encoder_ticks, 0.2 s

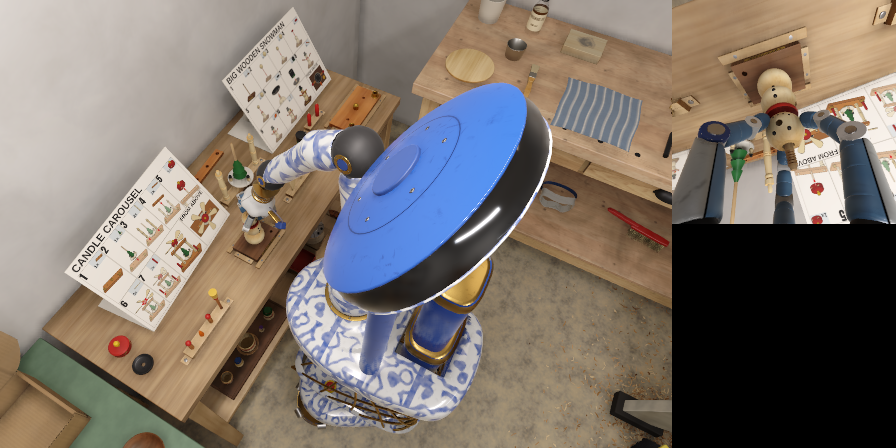R joints -98 -8 -109 140 6 17 -62, 421 -46 145, 37 8 -93, 66 68 32, 39, tips 0 -27 146, 25 14 146, -24 14 146. Torso joints 538. Base. Camera -130 453 1281, 25 -45 -86, -87 -48 0
930,1958,805,3640,2115,2247,1345,39,0,-27,146,25,14,146,-24,14,146,538,0,0,2048

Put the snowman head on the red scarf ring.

926,1956,801,3641,2112,2245,1349,41,0,-27,146,26,15,146,-24,14,146,538,0,0,2048
